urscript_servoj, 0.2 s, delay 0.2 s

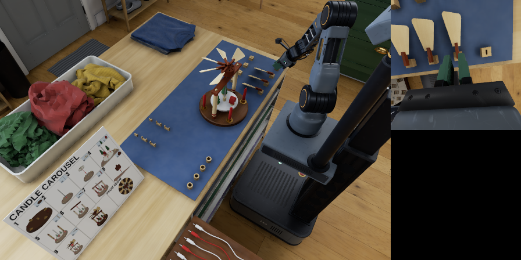R joints 62 20 131 68 29 -123, 318 -298 101, 53 -1 -85, 0 -100 1, 13. Torso joints 474. Base. Camera 66 910 1083, 32 -50 -81, -84 -54 0
servoj([1.0757, 0.3560, 2.2836, 1.1935, 0.5129, -2.1472])
rq_move(220)
set_torso([0.474])
set_base([0.000, 0.000, 0.0000])

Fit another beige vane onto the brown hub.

servoj([1.0237, 0.4846, 2.2293, 1.3448, 0.4709, -2.2662])
rq_move(201)
